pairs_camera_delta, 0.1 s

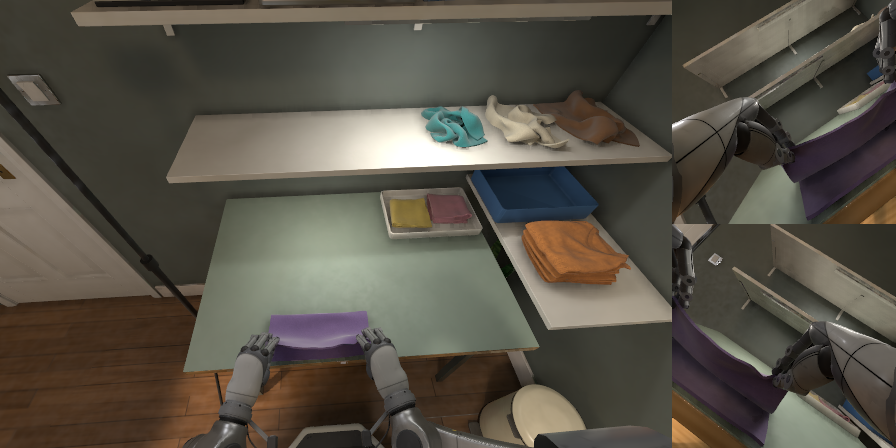R 68 284 718, -23 -14 96, -19 -96 -19, 0, tips 17 40 135, 26 53 135, 8 54 137, -11 51 132. L -157 294 711, 14 -16 98, -11 98 18, 0, tips 17 -41 136, 25 -57 136, 6 -56 138, -11 -52 132. Base. Camera 1622, 0 -65 -76

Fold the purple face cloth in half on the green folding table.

R: position x=+0 y=+0 z=+0 thumb thumb_x=+2 thumb_y=+16 thumb_z=-6 index index_x=-3 index_y=-8 index_z=-3 middle middle_x=-1 middle_y=-6 middle_z=-3 ring ring_x=+0 ring_y=+1 ring_z=+0 | L: position x=+0 y=-1 z=-1 thumb thumb_x=+2 thumb_y=-18 thumb_z=-6 index index_x=-2 index_y=+8 index_z=-3 middle middle_x=+0 middle_y=+8 middle_z=-4 ring ring_x=+0 ring_y=+0 ring_z=+0 | base forward=+0 left=+0 turn_left=+0.0
